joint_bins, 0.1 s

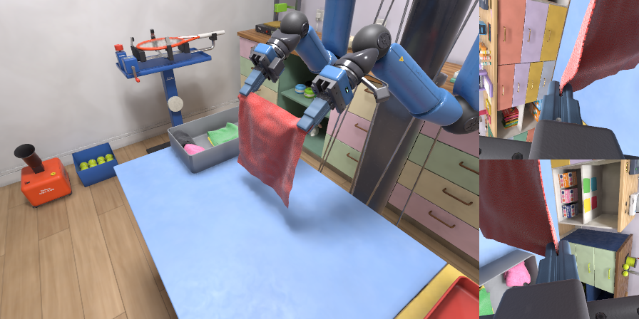R joints -12 -14 143 -5 -77 -85, 467 -150 314, 79 9 -61, 61 7 79, 2. L joints -36 -7 137 -29 -85 -61, 466 69 313, 79 3 -61, -61 -3 -79, 2. Torso joints 777. Base. Camera 850 402 607, -42 -66 -62, -83 56 -3

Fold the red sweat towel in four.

127 127 129 128 121 128 0 127 128 129 131 119 128 1 128 128 128 128
